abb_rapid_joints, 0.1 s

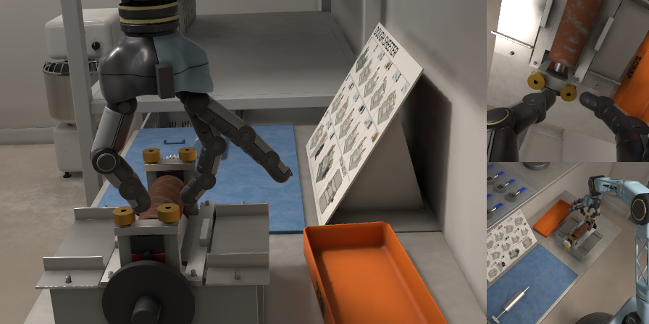R joints 36 41 7 85 -6 53 -51, 713 -386 210, 1 1 -100, 91 41 1, 31, tips 0 -29 176, 30 125 157, 0 26 178, -30 124 157. Torso joints 540. Camera 892 -1083 503, -12 93 -35, 99 12 -4
MoveAbsJ [35.6,41.5,7.4,85.3,-5.6,53.4,-50.9], vmax, fine, tool0;
g_MoveTo 31.4;
Set_thumb [0.0,-28.6,175.7];
Set_index [30.3,124.7,157.0];
Set_middle [0.0,26.2,178.2];
Set_ring [-30.3,124.3,156.7];
Set_torso [540.4];

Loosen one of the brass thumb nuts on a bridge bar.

MoveAbsJ [31.6,41.3,1.4,85.5,-0.7,53.0,-30.0], vmax, fine, tool0;
g_MoveTo 31.2;
Set_thumb [0.0,-27.7,175.4];
Set_index [30.3,124.6,157.1];
Set_middle [0.0,26.0,178.2];
Set_ring [-30.3,124.3,156.6];
